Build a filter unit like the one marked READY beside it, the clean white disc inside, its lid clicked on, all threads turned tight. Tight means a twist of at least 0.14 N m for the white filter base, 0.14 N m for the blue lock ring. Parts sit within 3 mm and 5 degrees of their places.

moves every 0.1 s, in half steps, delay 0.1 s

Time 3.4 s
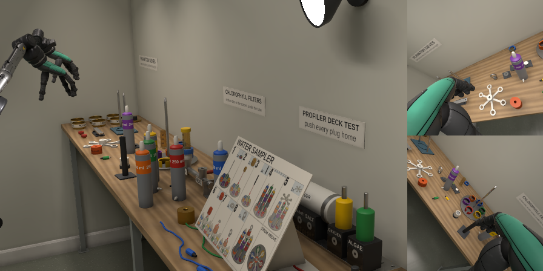C513 R361559713500600501574499568096t515488623i521606624m504606625r487607622l472604602e336552621 L340558827501600500427500432096t515512623i521394624m504394625r487393622l472396602e253561819

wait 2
Li501500500r500511501l500502501
Li502500500m501500500r500542494l502524507
Li502500500m502500500r502564467l506554496
Lr503551448l507561468
Lr502524456l504538454
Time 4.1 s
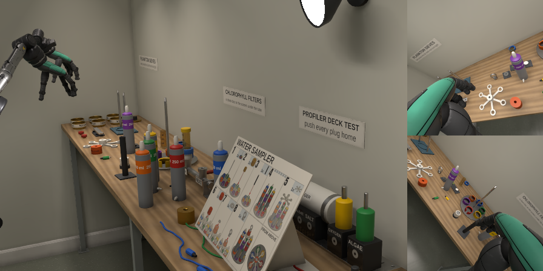C513 R361559713500600501574499568096t515488623i521606624m504606625r487607622l472604602e336552621 L340558827501600500427500432096t515512623i523395624m505394625r488437614l474422609e253561819

Lr501504479l502512463
Ll500500483
Lr500499495l501500494
R499492498 L499492498e511506495
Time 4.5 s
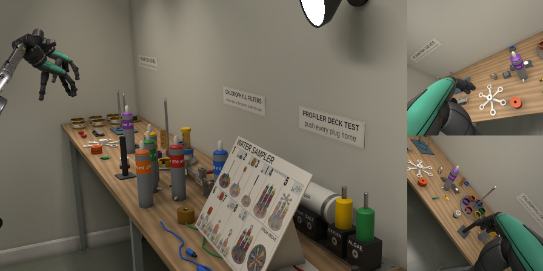C513 R361559713500600501574499568096t515488623i521606624m504606625r487607622l472604602e336552621 L340558827501600500427500432096t515512623i523394624m506394625r490461571l479461562e253561819

R498476497e495476496 L498474497r500500498e521506485
R498464497502500499500e490458493 L498462497502500499500r500500499e527500476
R497462500e490452493 L498462497e528494473
R498474501e493460497 L500476500e526500474
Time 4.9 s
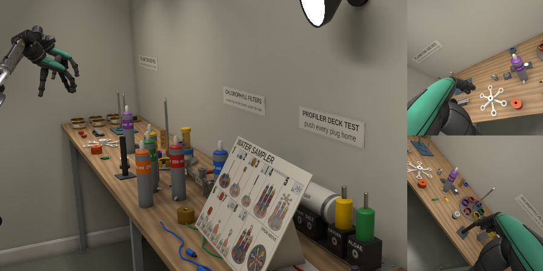C513 R361555713501600501573499568096t515488623i521606624m504606625r487607622l472604602e335547621 L340553827501600500427501432096t515512623i523394624m506394625r490460567l479461559e257561816

R502490503498500501500e498480501 L502496503500500503500e525512480
Re501496502 L503506505e516514488
R504502502
hold
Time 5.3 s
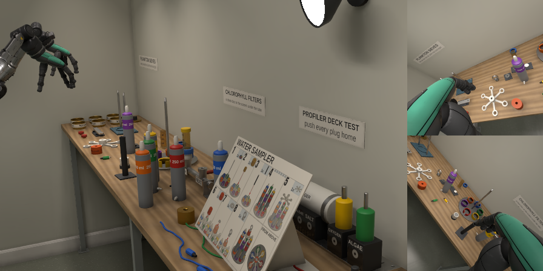C513 R361552713500600500573500568096t515488623i521606624m504606625r487607622l472604602e334542620 L340551827500600500427500432096t515512623i523394624m506394625r490460566l479461559e262563812

hold
hold
B501497499
B503491497
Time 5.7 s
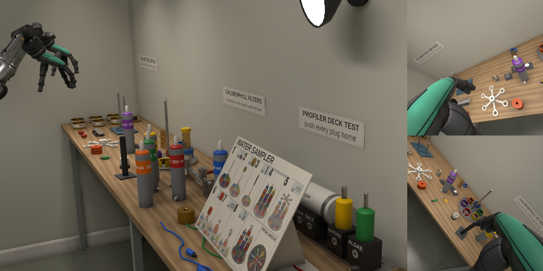C513 R361552713500600501574499568096t515488623i521606624m504606625r487607622l472604602e334542620 L340551827500600500427500432096t515512623i523394624m506394625r490460566l479461559e262563812

B506484495
L508500494500500500500 B508477493
L508498494 B510470491
B512464490
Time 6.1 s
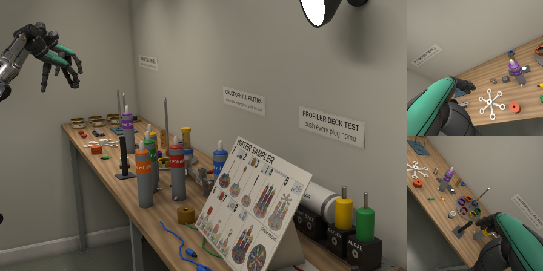C513 R366551709501600500574499567096t515488623i521606624m504606625r487607622l472604602e339542616 L346551823501600500426501432096t515512623i523394624m506394625r490460566l479461559e269563808

B514459488
B516454486
B518449484
L503500498 B519445484
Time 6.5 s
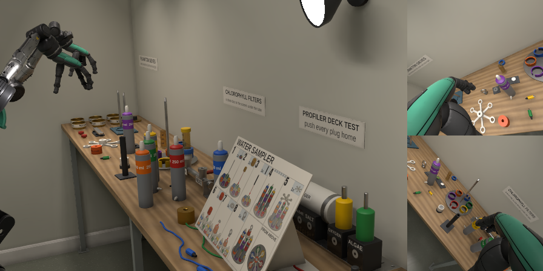C513 R382551695500600500577499564096t515488623i521606624m504606625r487607622l472604602e351542604 L367550811501600500424501435096t515512623i523394624m506394625r490460566l479461559e289563799

B520441482
B521437481
B522435480
B523433480
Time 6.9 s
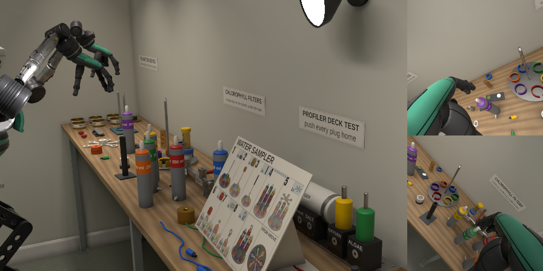C513 R405552676500600500580499560096t515488623i521606624m504606625r487607622l472604602e369542586 L396551792501600500421501439096t515512623i523394624m506394625r490460566l479461559e317563784

B523431479
B523430479
B523430479
B524431479
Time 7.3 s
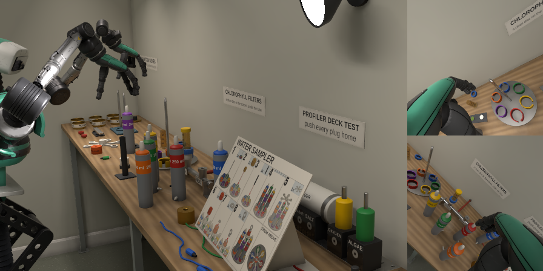C513 R430552651500600500584500555096t515488623i521606624m504606625r487607622l472604602e388542564 L428551767501600500417500444096t515512623i523394624m506394625r490460566l479461559e348563764

B523432480
B522434480
B522436481
B521439482
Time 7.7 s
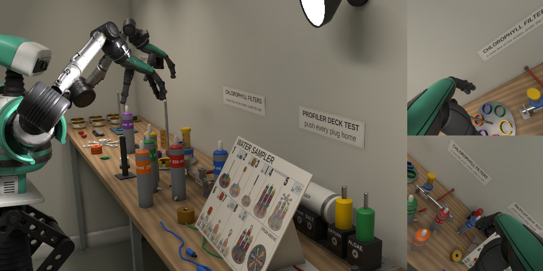C513 R454552624500600500587500550096t515488623i521606624m504606625r487607622l472604602e406542540 L458551741501600500414500449096t515512623i523394624m506394625r490460566l479461559e379563743

B519443483
B518448484
B517452485
B515457487
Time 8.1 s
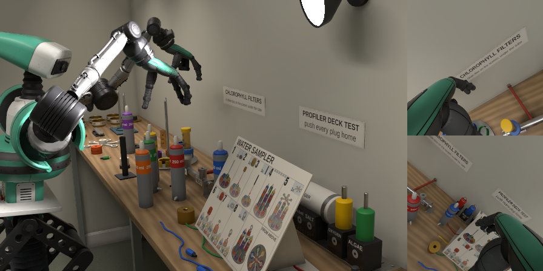C513 R472552601500600501589500545096t515488623i521606624m504606625r487607622l472604602e420542520 L483551716501600500411500454096t515512623i523394624m506394625r490460566l479461559e403563723

B512463489
B511469491
B509475493
B506482494
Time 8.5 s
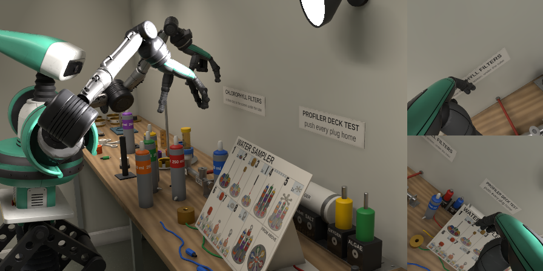C513 R484552585500600501591500542096t515488623i521606624m504606625r487607622l472604602e429542505 L498551700501600500410500457096t515512623i523394624m506394625r490460566l479461559e419563709

B504489496
hold
hold
R496498505
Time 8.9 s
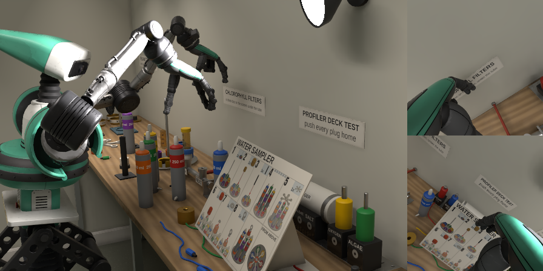C513 R487552579500600501591499541096t515488623i521606624m504606625r487607622l472604602e432542501 L504550694501600500409501458096t515512623i523394624m506394625r490460566l479461559e424563705

hold
hold
hold
hold
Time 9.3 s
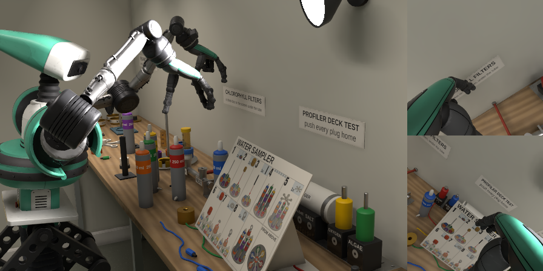C513 R487552580500600500591499541096t515488623i521606624m504606625r487607622l472604602e432542501 L503550695501600500409501458096t515512623i523394624m506394625r490460566l479461559e424563705

hold
hold
L487500509500502500500t500495501i500508501m500505500
L472500520500506500500t500490501i501514501m500511500
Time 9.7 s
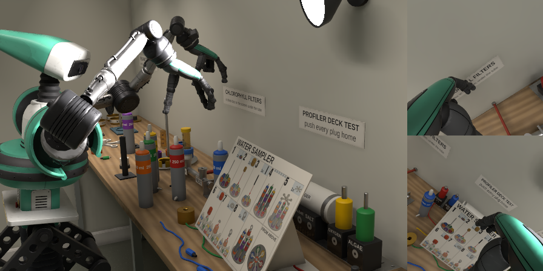C513 R487552580500600500591499541096t515488623i521606624m504606625r487607622l472604602e432542501 L503551695501600500409501458096t515512623i523394624m506394625r490460566l479461559e424563705

L452502539500512500500t500489501i501514501m500512500e462512554
L435504553500516500500t500487500i500511500m500512500e438506578
L420508564500520500500t500488500i500511500m500512500e418504588
L414510566498522501500t500487500i500509500m500512500e405504584
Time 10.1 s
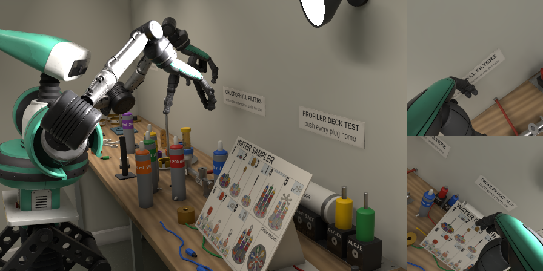C513 R487552580500600501591499541096t515488623i521606624m504606625r487607622l472604602e432542501 L494551702501600500406501465077t515500624i524410626m506407625r490460566l479461559e416565715

L414512566498522501500t500494500i500504500m500505500e393498578
L416518564498522501500t500495500i500502500m500505500e386500568
L416518564498522501500t500493500i500504500m500504500r500500499e395510552
L416522564498520501500t500499500i500501500m500502500
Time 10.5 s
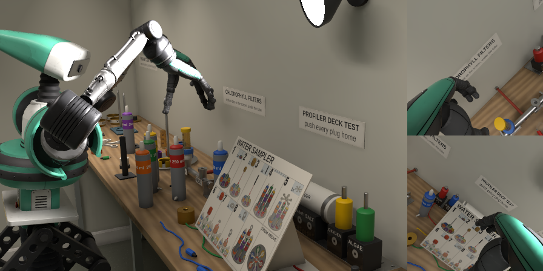C513 R487552580500600501591499541096t515488623i521606624m504606625r487607622l472604602e432542501 L476554716501600500402501481057t515489624i524418626m506417625r490460566l479461559e394565732

L417526563500520500500t500494500i500503500m500503500
L417528563500522500500t500502500i500499500m500499500
L419532562498522501500i500499500
L421536561498520501500
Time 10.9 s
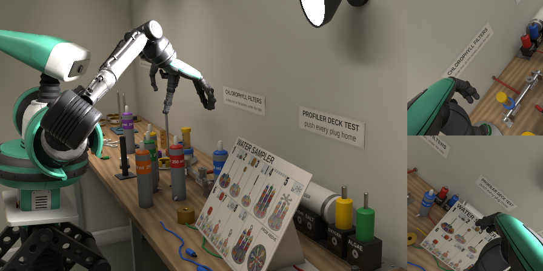C513 R487552580500600501591499541096t515488623i521606624m504606625r487607622l472604602e432542501 L458560730501600500400501496048t515484624i524421626m506420625r490460566l479461559e374571738

L422542560501520502500
L424546559501522502500
L427550556500522500500
L429554555500520500500
